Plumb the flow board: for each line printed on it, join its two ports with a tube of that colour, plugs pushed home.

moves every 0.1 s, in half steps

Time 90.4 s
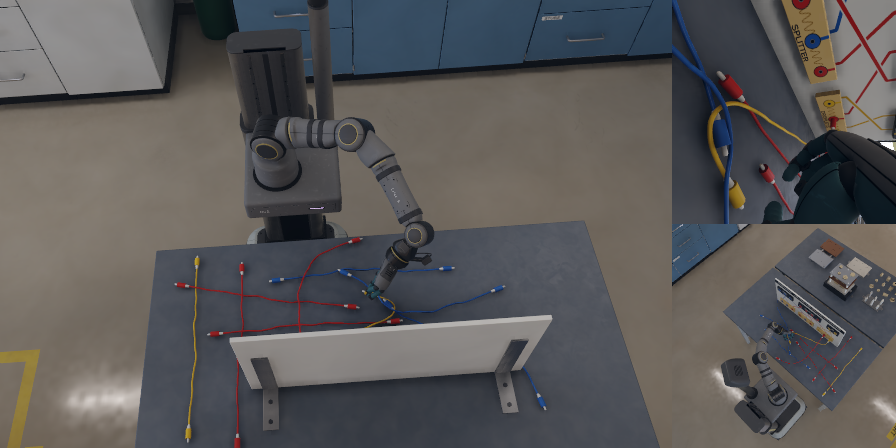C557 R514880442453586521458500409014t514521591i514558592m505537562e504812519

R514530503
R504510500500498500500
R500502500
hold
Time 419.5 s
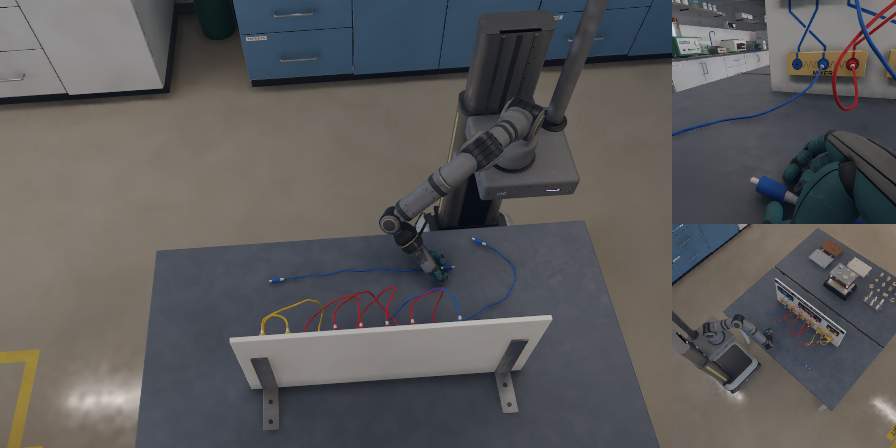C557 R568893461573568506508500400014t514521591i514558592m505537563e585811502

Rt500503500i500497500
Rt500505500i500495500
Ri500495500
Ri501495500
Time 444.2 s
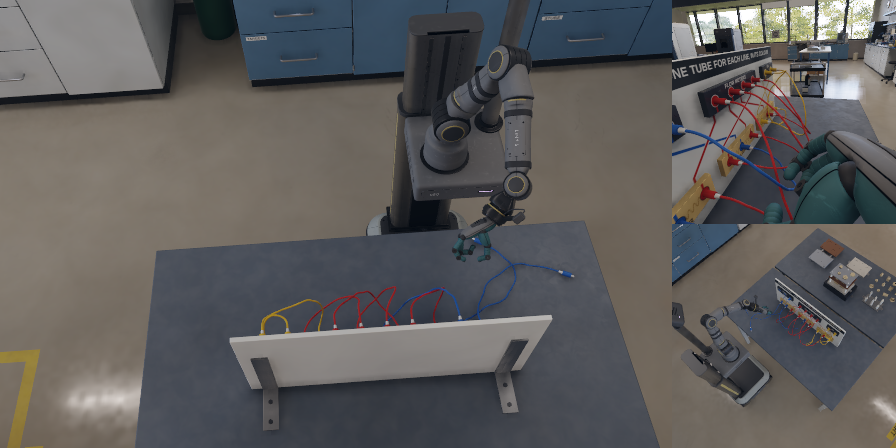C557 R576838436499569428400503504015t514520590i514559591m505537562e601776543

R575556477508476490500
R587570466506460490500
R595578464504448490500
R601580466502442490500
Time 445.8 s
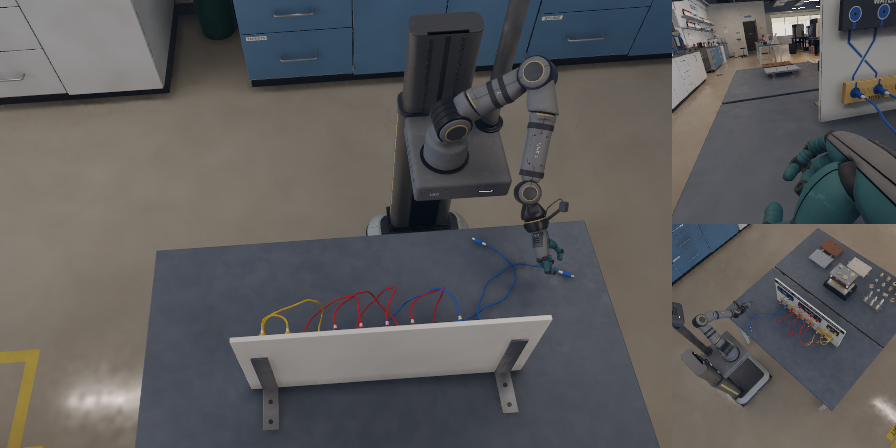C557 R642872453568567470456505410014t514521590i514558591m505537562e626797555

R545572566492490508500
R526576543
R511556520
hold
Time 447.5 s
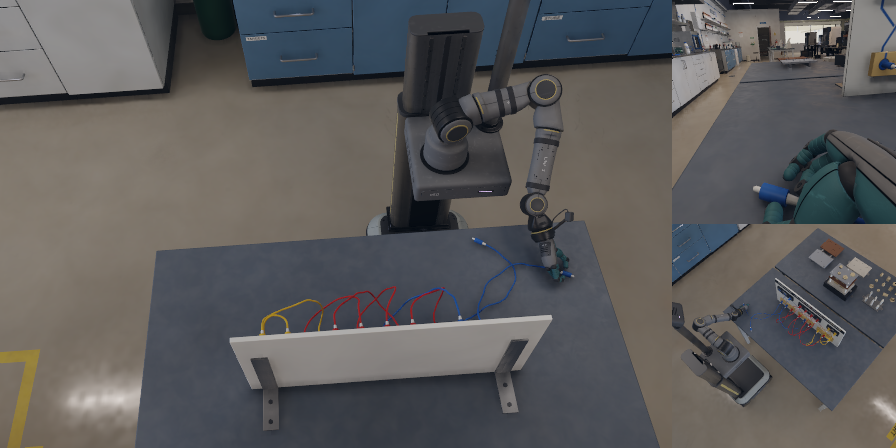C557 R651892455567568471460500408014t514521590i514558591m505537562e636818559

hold
R498508500
hold
Rt500502500i500498500
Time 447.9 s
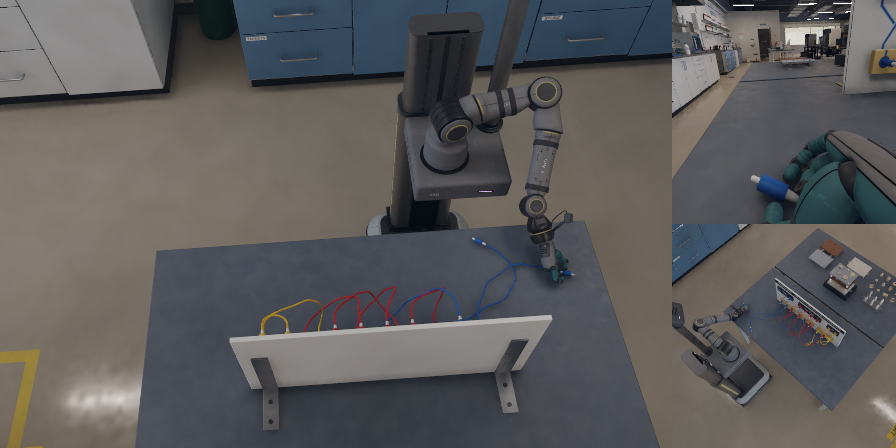C557 R651893456567568470460499408014t514521590i514558591m505537562e636820559

Rt500504500i500495500
hold
Rt501503500i501495500
Rt501502500i501495500
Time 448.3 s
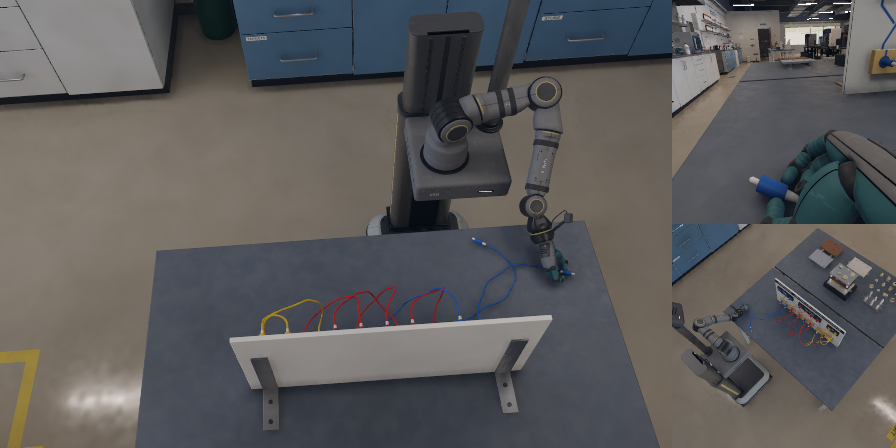C557 R651893456567568470460499408008t514524591i515553591m505537562e636821559

Rt500502500i500495500
Rt500503500i500495500
Rt500498500i501495500
Rt500502499i500497499
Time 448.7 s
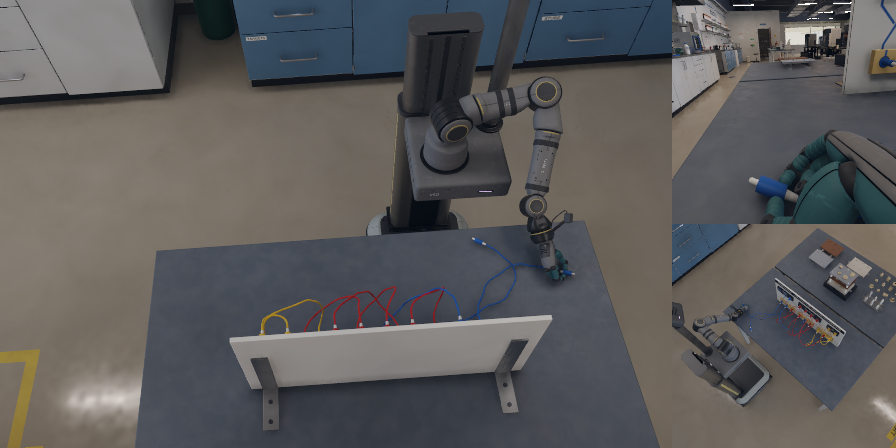C557 R651893456567568470460499408005t514524591i515548592m505537562e636820559

Rt501509496i502492495m500500499
Rt502516493i503488492m500500497
Rt502516492i503486491
R498496498m500500497
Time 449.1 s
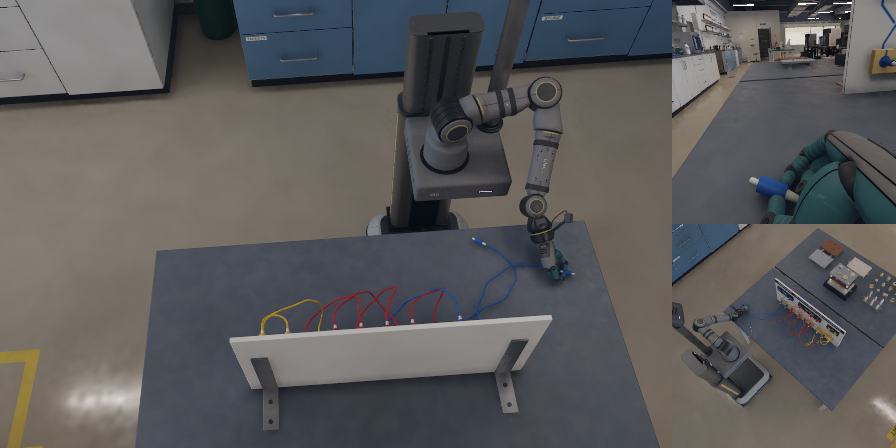C557 R651893456567568470460499408003t515527590i516547591m505537559e636821559

R498484498
R498468498t502515492m500500497
R498444498
R498430498e478432503
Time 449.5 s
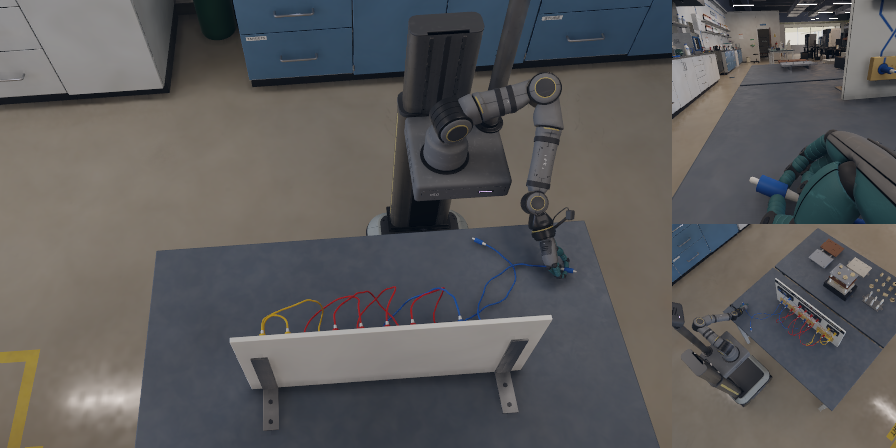C557 R651888455567568470460499408003t515527590i516547591m505537556e635817559

R498442498t502515492m500500498e480444503
Re488468503
R498486500
Rm500500498
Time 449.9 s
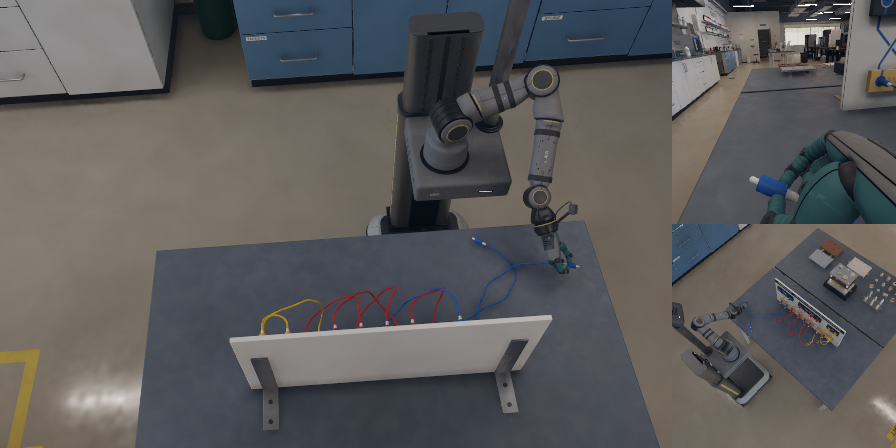C557 R651882456567568470460499408002t515527590i516547591m505537554e633810560

hold
R498498498
R498494498502502500500
R492472498502506500500
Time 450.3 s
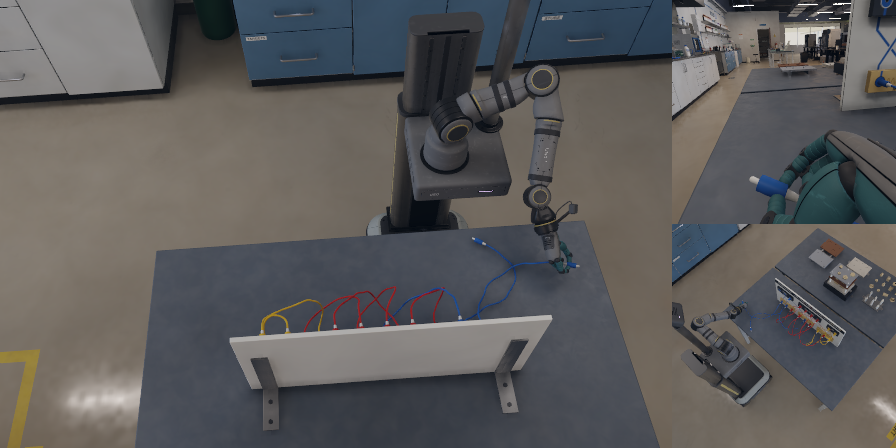C557 R651881456567568470459500409002t515527590i516547591m505537553e633809560

R484444501502512502500
R470412495502522504500
R457392488502528506500
R441384474504534506500
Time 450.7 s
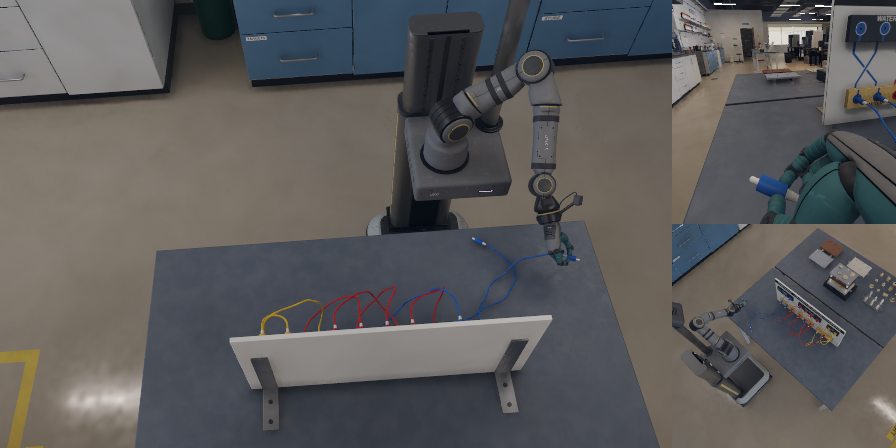C557 R647868454562570463449500414002t515527590i516547591m505537553e626797561

R426386459504538506500
R414394444504540506500
R407406434504540506500
R401418426506540506500e440448446
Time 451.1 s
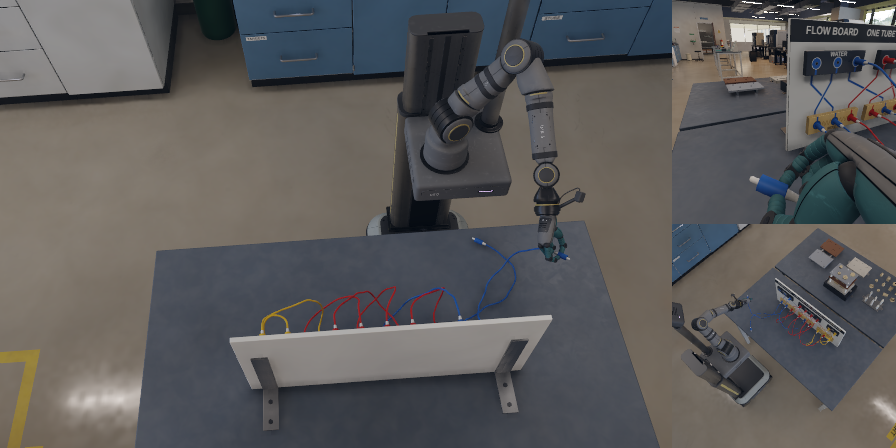C557 R633852446550573453432500426002t515527590i516547591m505537553e613783557

R397428420506540504500e447460438
R390436419506540504500e455470436
R386442419506540504500e465482435
R383448421506540506500e475492437
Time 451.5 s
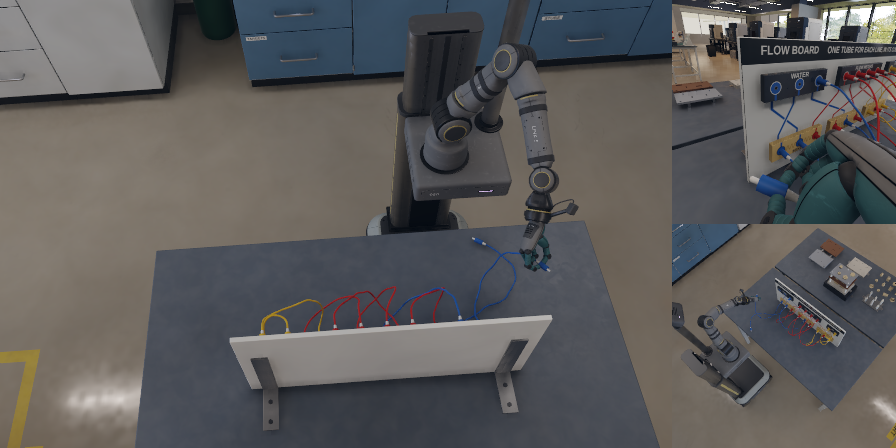C557 R616842433538576447418500443002t515527590i516547591m505537553e605778547

R381452425506542506500e483500437
R377456427508544506500
R375460429508548504500
R375466427510552504500
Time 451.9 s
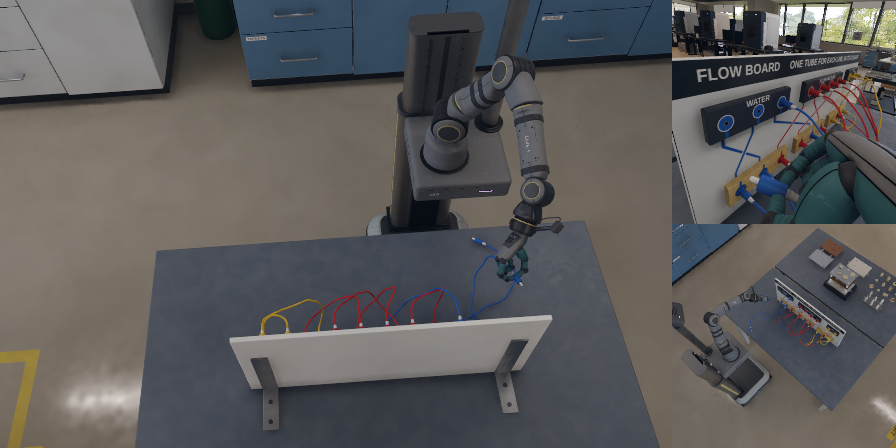C557 R596835421522579443406500465002t515527590i516547591m505537553e603778536

R381474423510556504500
R398490412512554503500
R420508403510548502500
R448524410508534502500
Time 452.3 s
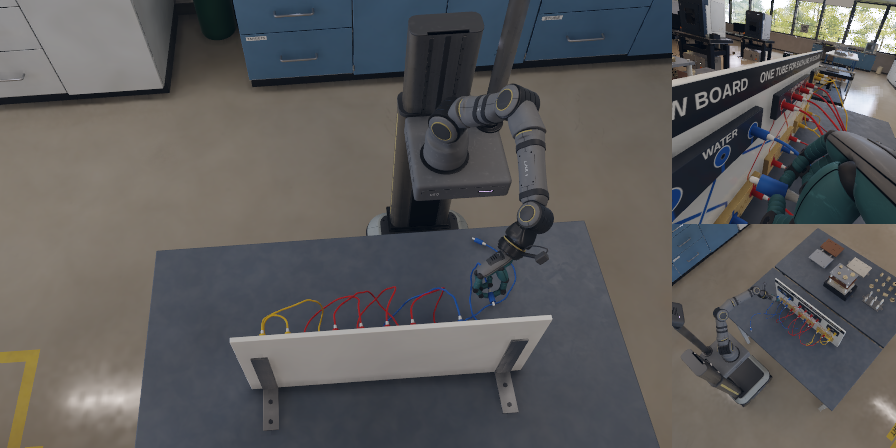C557 R580833408504583444400500493002t515527590i516547591m505537553e605787519

R471528425504518500500
R486520451
hold
hold
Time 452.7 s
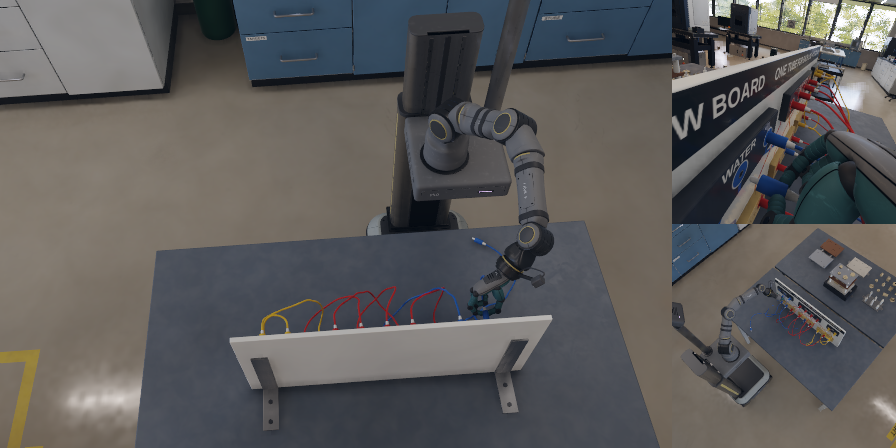C557 R578837400501584445400500498002t515527590i516547591m505537553e603796507

hold
hold
hold
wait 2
R500500496
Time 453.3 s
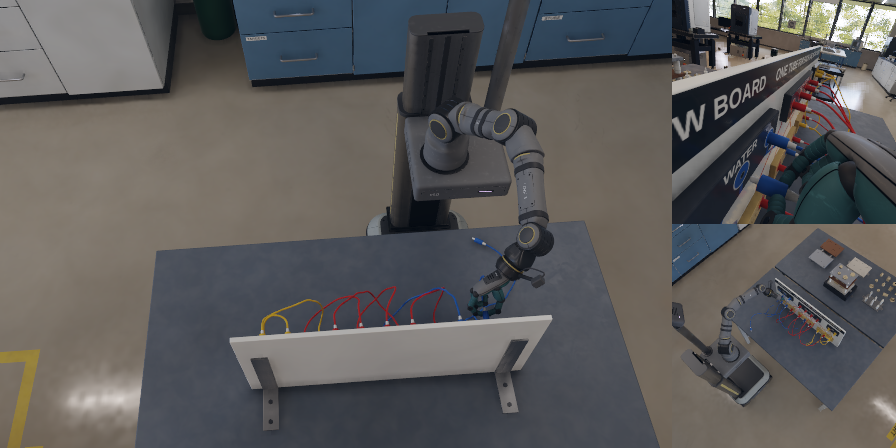C557 R578837400501583445400500498002t515527590i516547591m505537553e603796507

R500500490
R499500488
R499498486
R499498488498502500500
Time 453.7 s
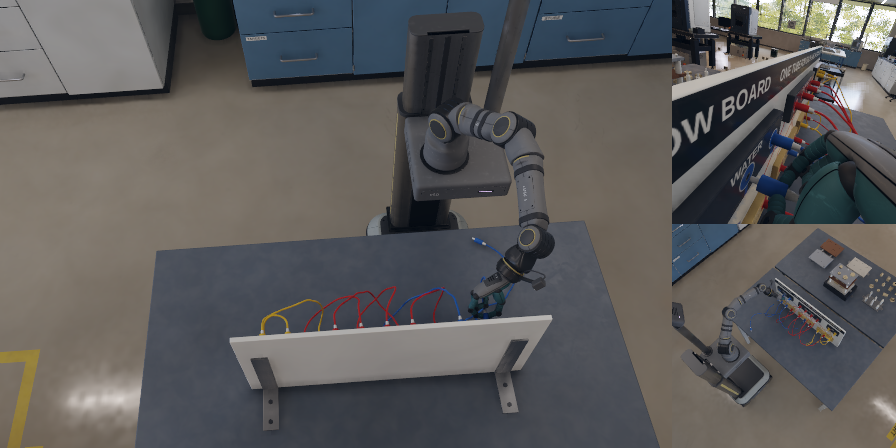C557 R578837398501583445400500498002t515527590i516547591m505537553e602798505

R499498488
R500500492498504500500
hold
hold
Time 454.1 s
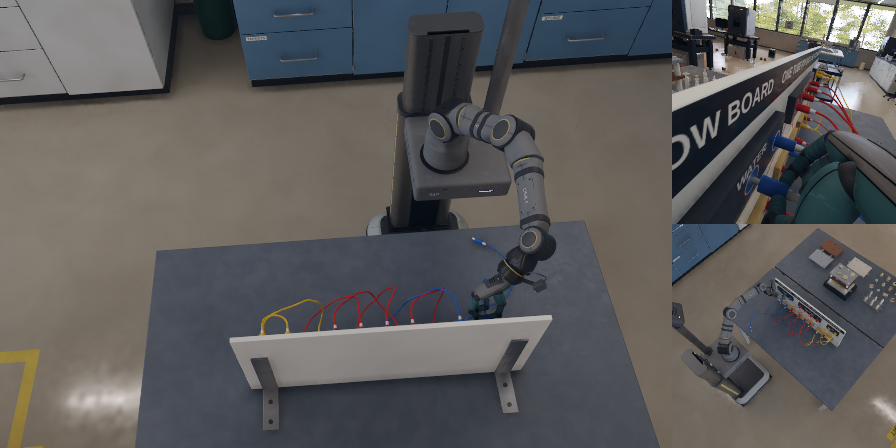C557 R578836397500583444400499499002t514527590i515547591m505537553e602799504

hold
hold
R502500492498504498500t504522486i505480485
R502500490494508498500t505528479i506475478
R503500486492510498500i507475477
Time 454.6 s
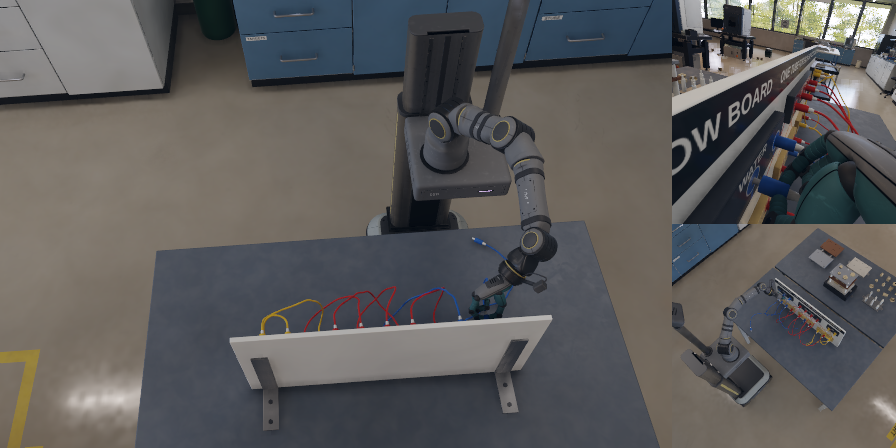C557 R578836397499582443400500502002t513528590i515548591m505537553e602800503

R503500486492512500500t506529478i507474476
R503498484492512500500
R505498482492512500500
hold
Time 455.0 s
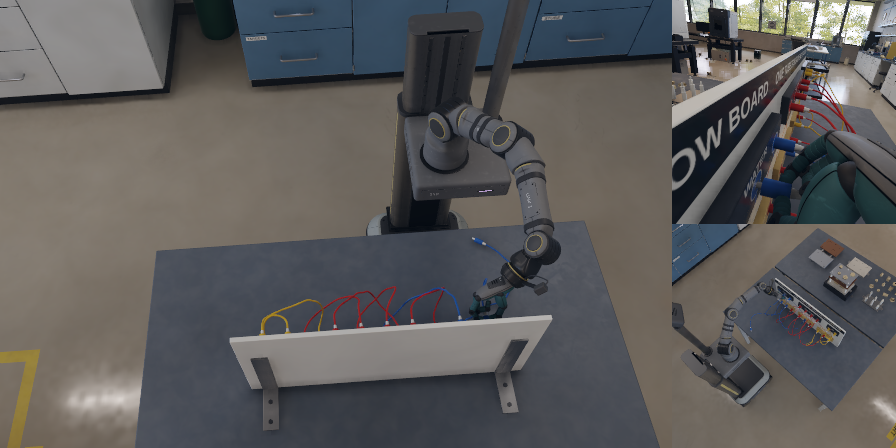C557 R578836396494580440400500509001t510530589i515548591m505537553e603803502

hold
hold
hold
hold
R507500486498502500500
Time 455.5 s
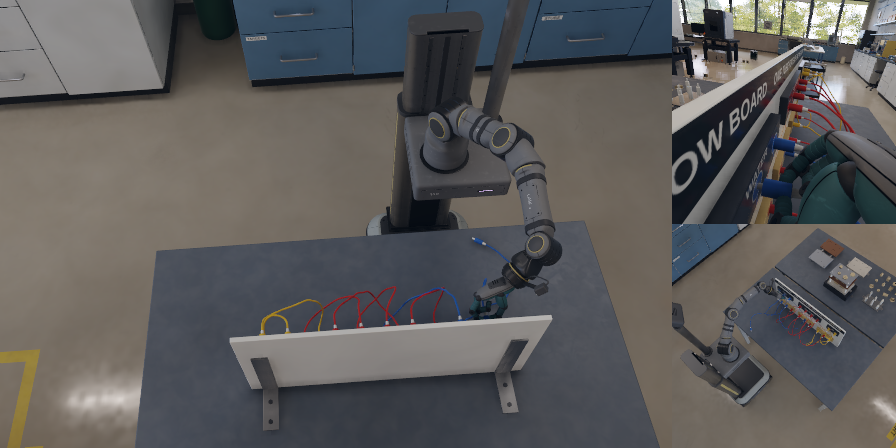C557 R578836395493579439401500511000t510530589i515548591m505537553e602804501

R509500484496504500500
R511500482496508500500
R511500480498508500500
R511500478498506500500
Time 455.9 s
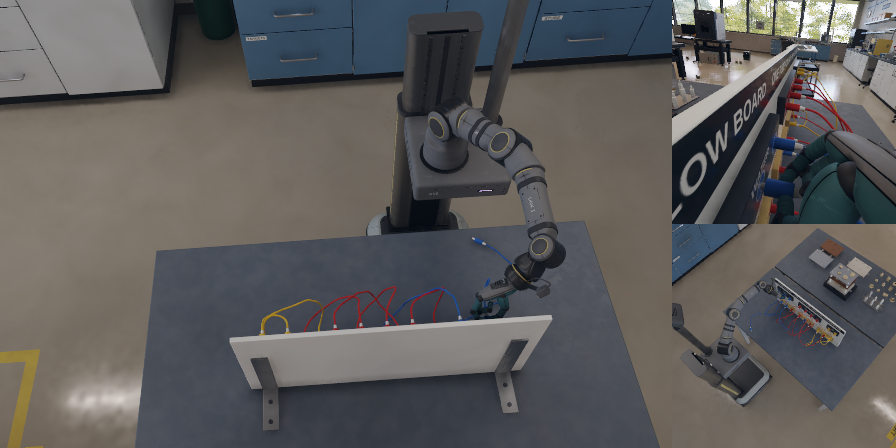C557 R579836395490578438401500516000t508531589i515549591m505537553e602807499

R511502478
R509502480t511525480
R507502482
hold
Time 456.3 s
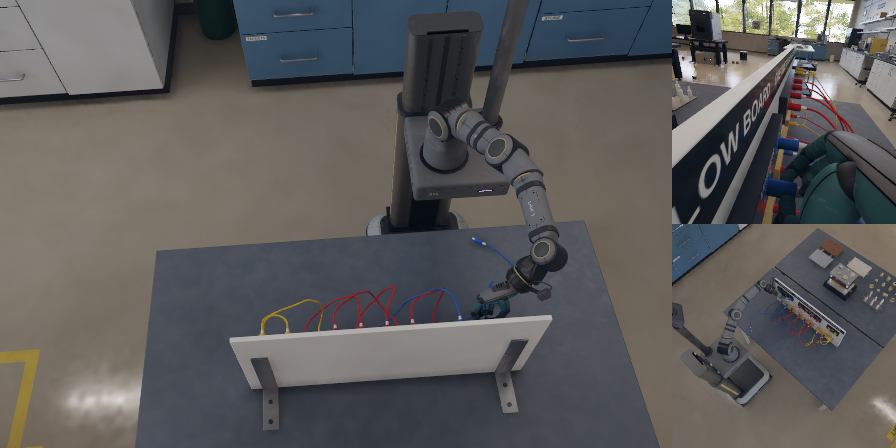C557 R579836393490578438401500517000t508532588i515550592m505538553e600809497

hold
hold
R500498496500484500500
R494498504500474500500t509519487i506476483
R494500506500474500500t503507497i502490496
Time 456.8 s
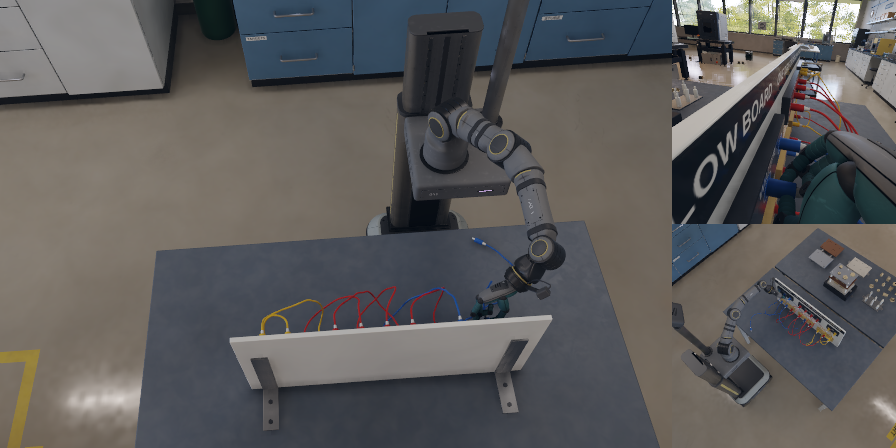C557 R579836393493578438401500512000t508532588i515550592m505537553e602806499

R496500506t500500499i500500501
Rt499500499i500501500
Rt499500499i499502499
Rt499499499i499502499
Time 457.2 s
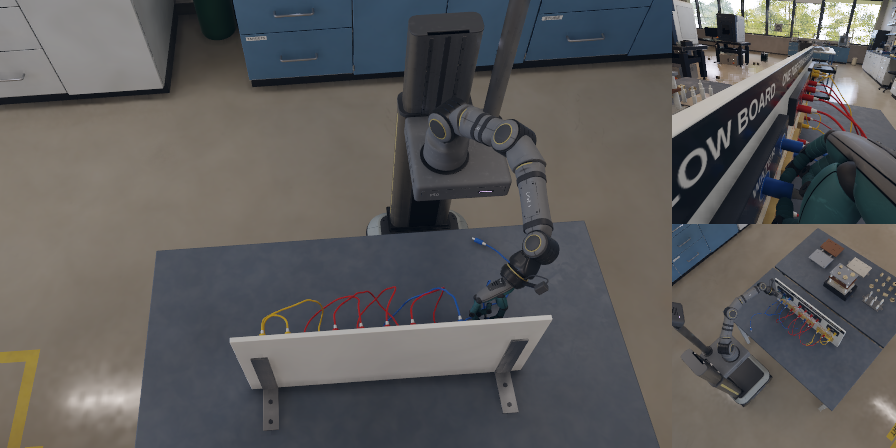C557 R579836394497578437400500505003t508529589i515552592m505537553e603801503

Rt500494500i499505499m500500501
Rt503489502i499509499m500500505
Rt505491502i499506500m500499506
Rt505496501m500499506
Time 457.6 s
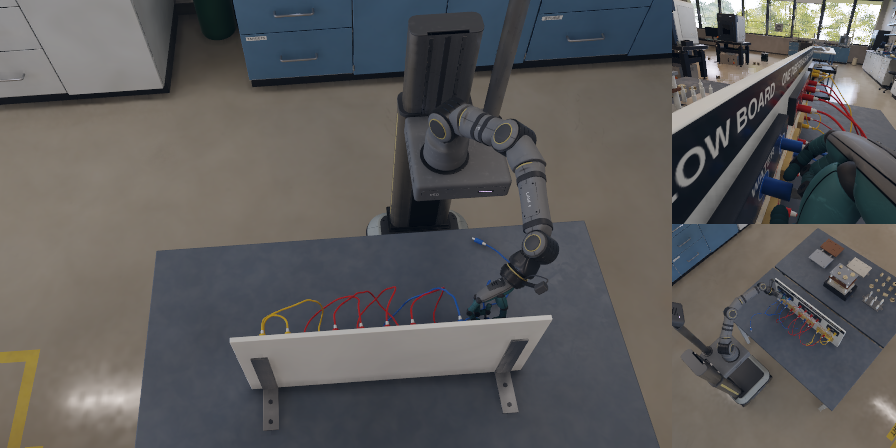C557 R579836394497578437400500505015t510520590i514559591m505537556e603801503

R498498502i500499500m500499504
R496488510i500499500m500499504
R497474524t501500500m500500504
R496450544m500501504
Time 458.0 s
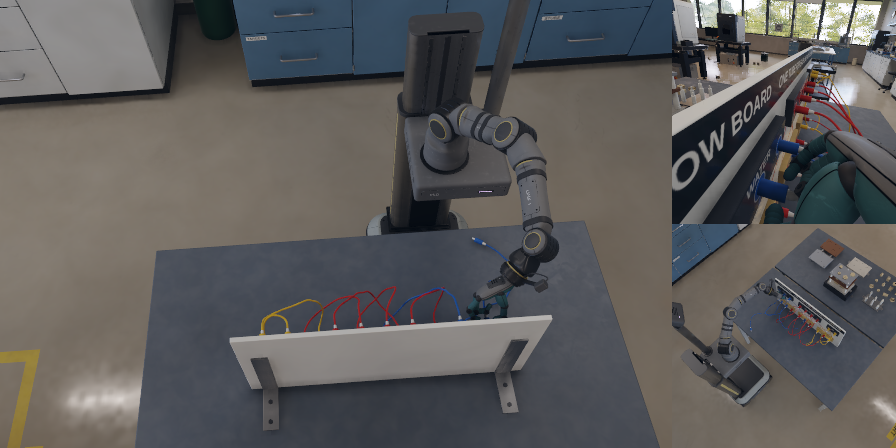C557 R579835396497578437400500505015t513520590i514559591m505535561e604800504

R496434558m500501501
R494446548
R495468530
hold
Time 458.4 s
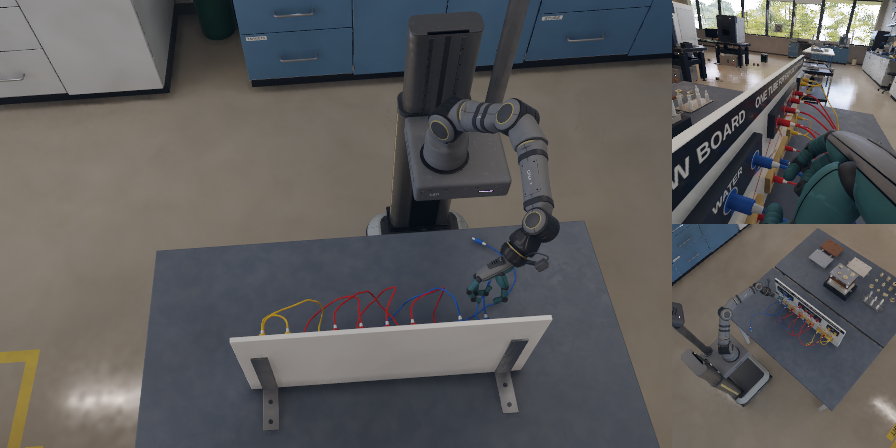C557 R578826403498578437400500504015t514520590i514559591m505536563e605792512

hold
hold
hold
R508498508500486502500
R521498517500470502500
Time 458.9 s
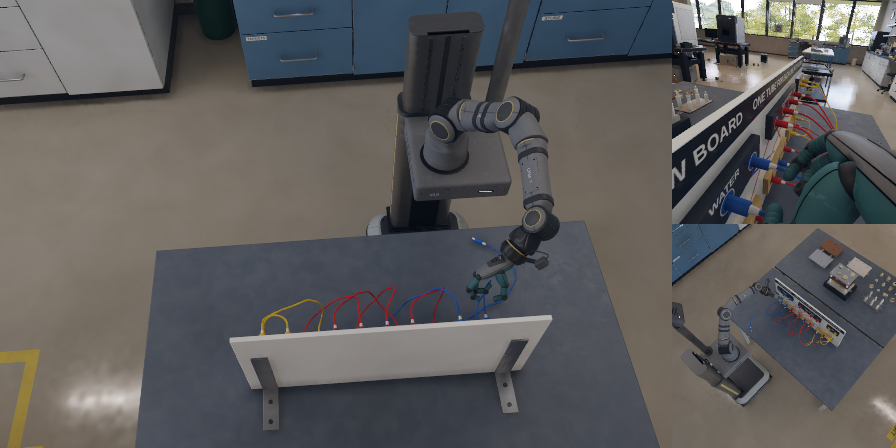C557 R578826404498578437400500503015t514520590i514559591m505536563e605791513

R535498529500454504500
R543500534502442506500
R550502538502434508500
R554504540504430510500
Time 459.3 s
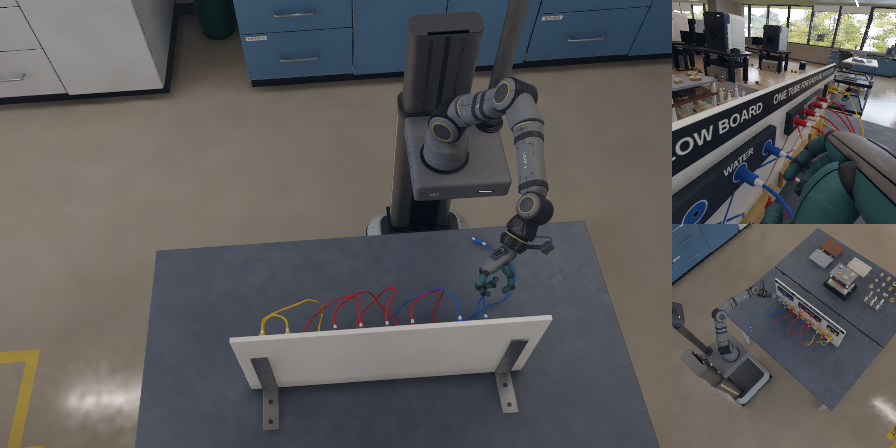C557 R585826408513578439403497475015t514520590i514559591m505536563e603783523

R556506540506428510500
R558508538508428508500
R558512536508428506500t500501500
R559514534508428506500
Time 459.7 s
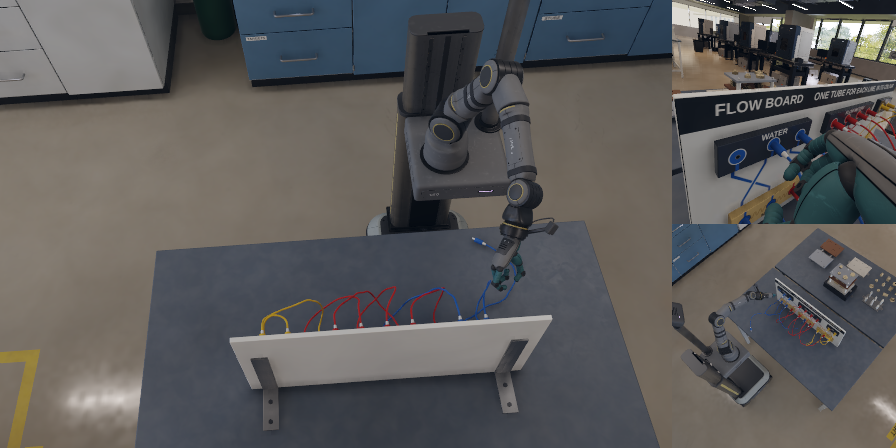C557 R595827415531582451420495440015t514520590i514559591m505536563e593775532

R559518532510428504500
R561522531510426504500
R563526527510426504500
R563532527512426501500
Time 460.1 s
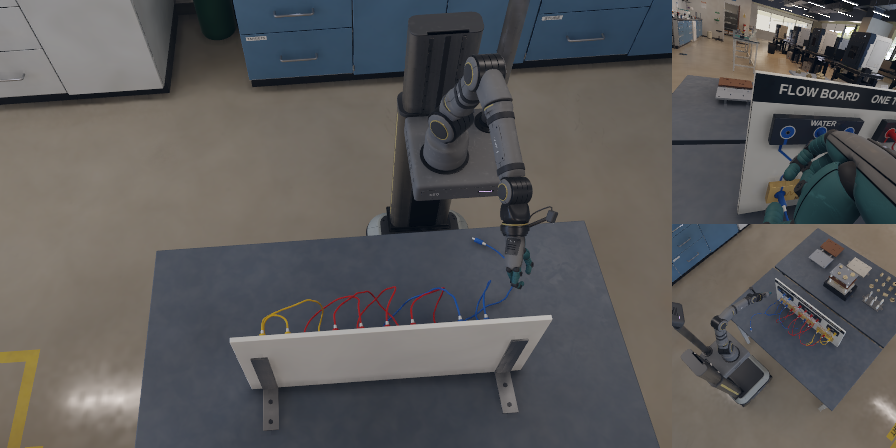C557 R605831421544585472450497414014t514521590i514559591m505536562e583772532

R563536523512428499500i500499500
R563542521514428499500
R561548521514428497500
R561552521516426495500
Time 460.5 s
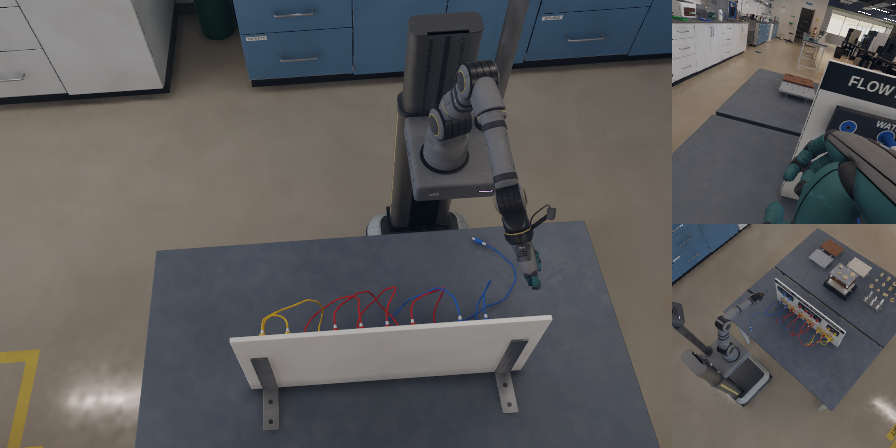C557 R616838425550587496486504401014t514521590i514558591m505536562e580774527

R557554524516426493500
R551554526516426493500
R543556528516428491500
R537556530516428491500
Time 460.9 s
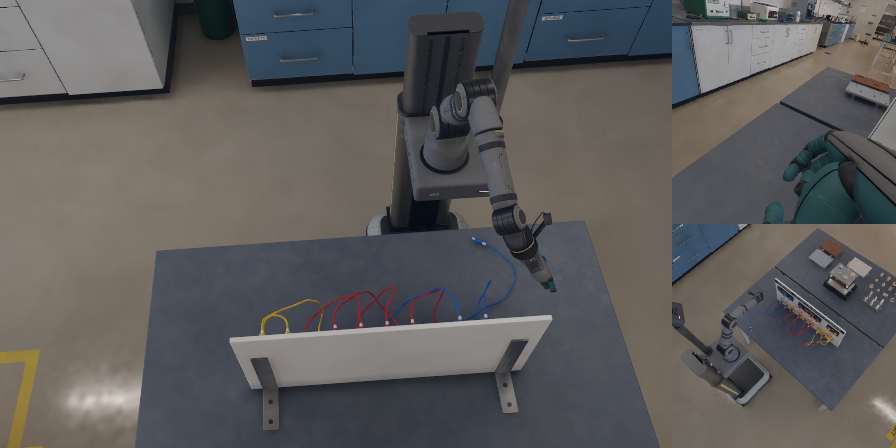C557 R624847430548584524526512404014t514521590i514558591m505536562e578779516

R529556535516428491500
R524552537516428491500
R514550543516428491500
R504548548516430489500
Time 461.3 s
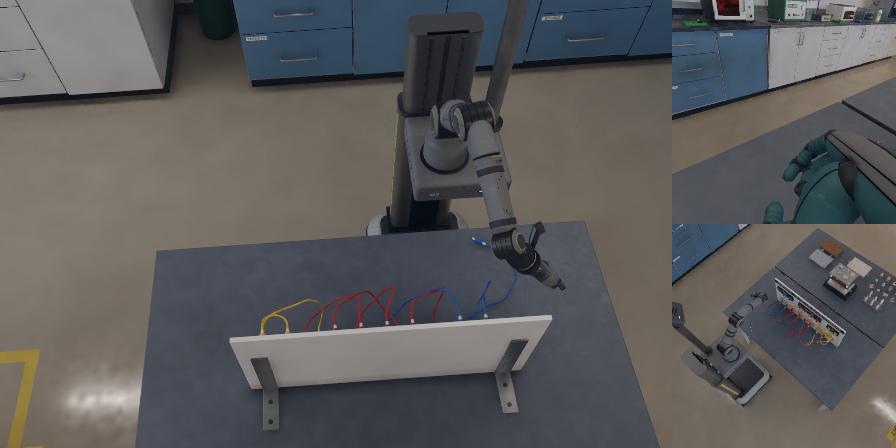C557 R629855437537579548561518423014t514521590i514558591m505536562e577788505

R494544552516430489500
R488542555516430489500
R480538557516430489500
R474536559514430489500
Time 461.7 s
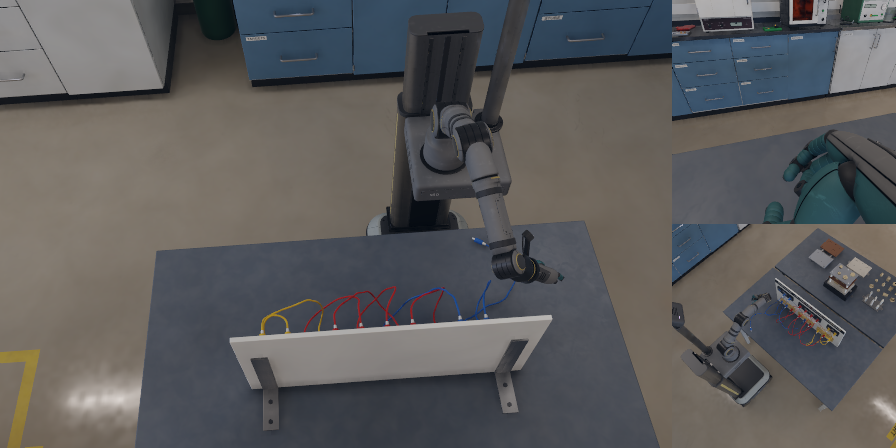C557 R627862446519573565586519453014t514521590i514558591m505536562e576797497

R468534559514428489500
R464534560513428487500
R462534560511428488500
R458532558511428488500
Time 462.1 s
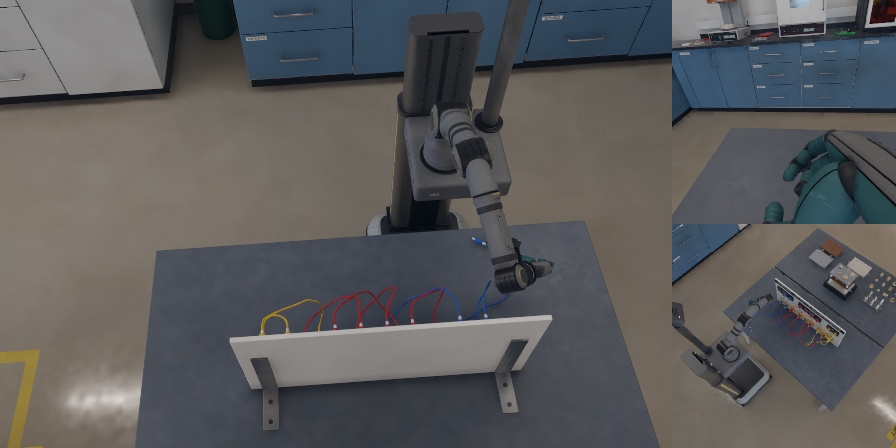C557 R621868456496568573599515491014t514521590i514558591m505536562e577806492

R456532556509428488500
R456532552507428488500e526534489
R454532550507428488500
R452532546506428490500
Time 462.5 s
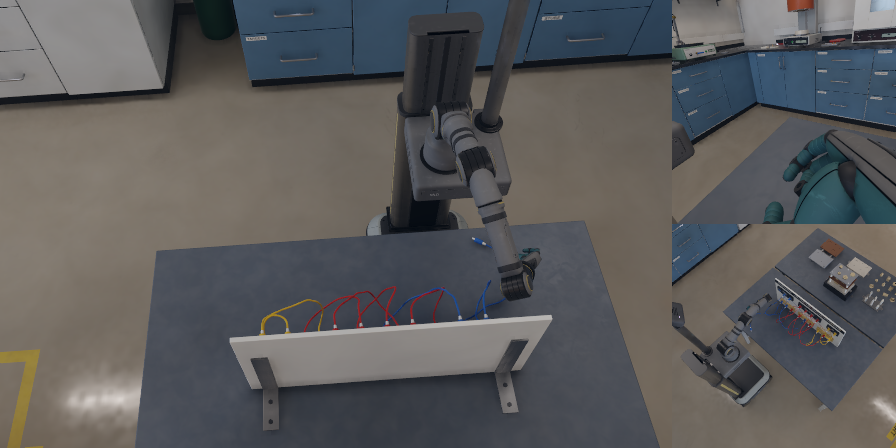C557 R613873464472566570595508531014t514521590i514558591m505536562e580811490

R452534544504428490500
R452534542504428490500
R452534540502428490500
R450532538502432492500
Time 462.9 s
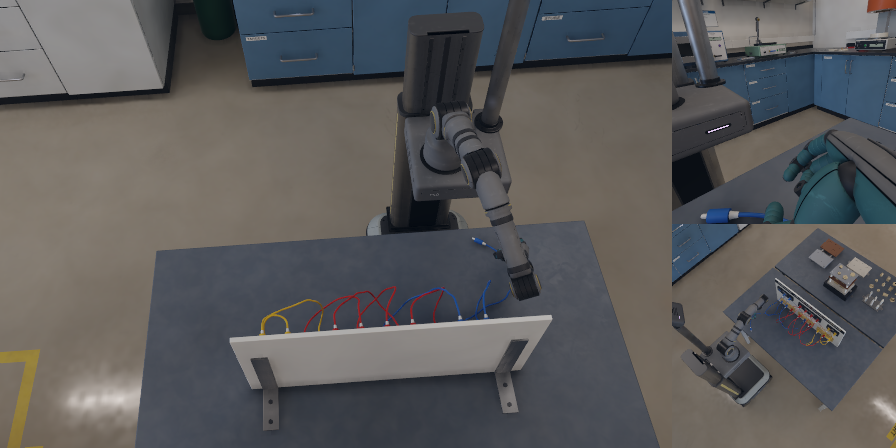C557 R605879471451567556576502565014t514521590i514558591m505536562e584813490

R447532536500442494500
R449532534500456496500
R461524526500474498500
hold
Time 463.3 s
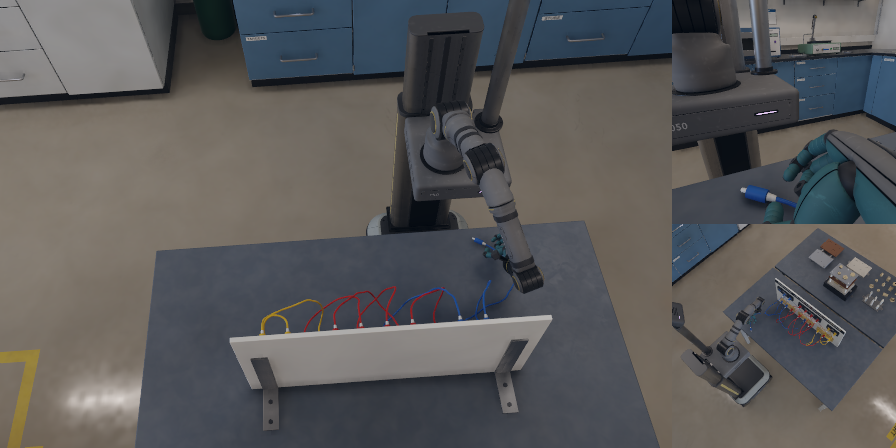C557 R597884476440568541556500583014t514521590i514558591m505536562e585810491

hold
R496500502500498500500
R498500500
hold
R498500502
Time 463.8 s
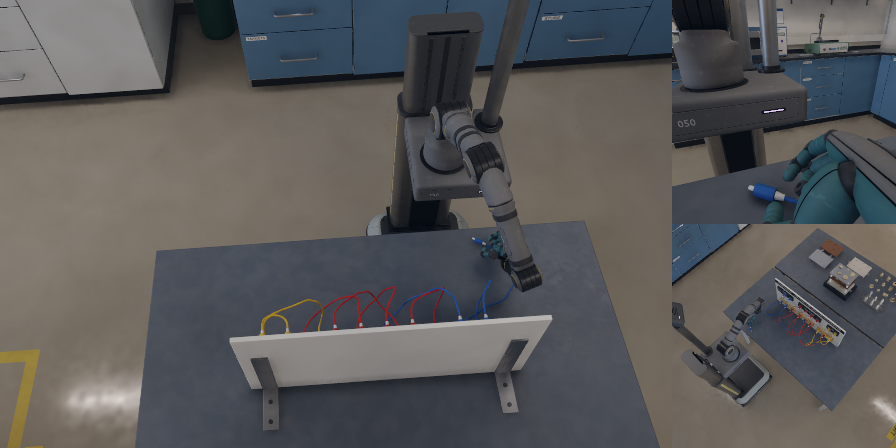C557 R596884476439568540554500584014t514521590i514558591m505536562e585809491

R495506512
R491514526500498500500
R490520536
R490522538500496500500
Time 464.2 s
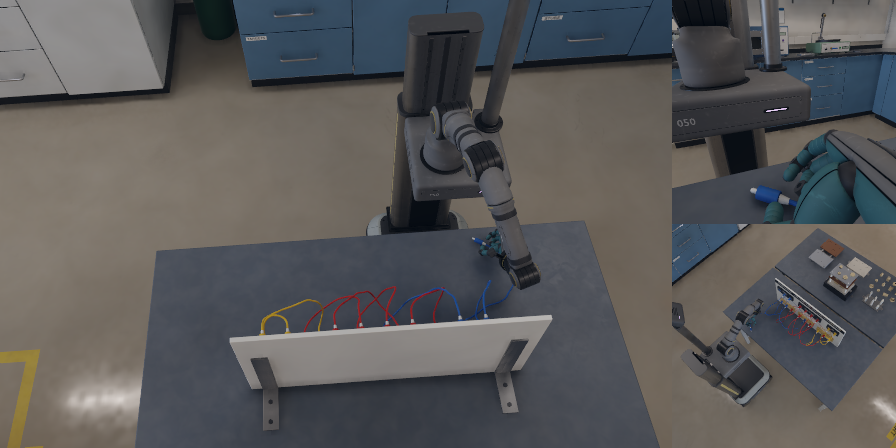C557 R595886479438568539553500585014t514521590i514558591m505536562e584808492

R491528530
R495534516
R496532506
R498526502
